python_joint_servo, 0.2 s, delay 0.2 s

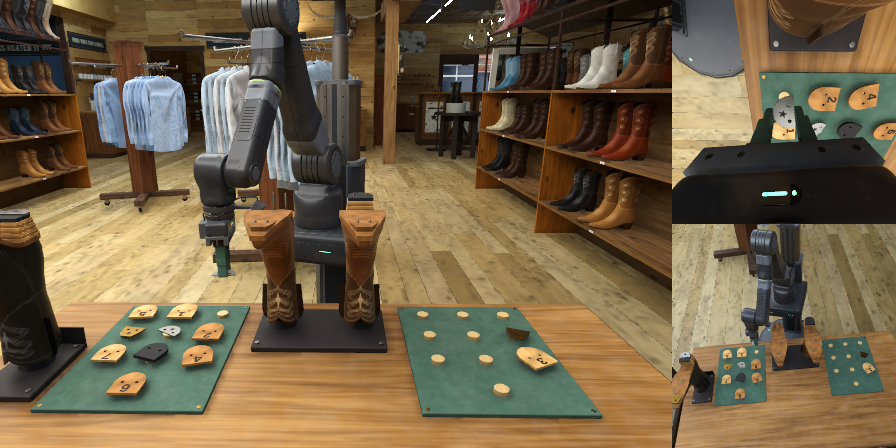R joints 4 39 108 0 32 -116, 440 -93 828, 0 0 -100, 93 37 0, 30. Torso joints 436. Base. Camera 1266 435 1209, -92 -29 -28, -30 95 -1
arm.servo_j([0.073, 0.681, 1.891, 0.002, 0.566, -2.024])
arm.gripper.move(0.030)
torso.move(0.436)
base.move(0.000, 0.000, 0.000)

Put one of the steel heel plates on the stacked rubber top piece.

arm.servo_j([0.011, 0.442, 1.848, -0.003, 0.852, -1.931])
arm.gripper.move(0.019)
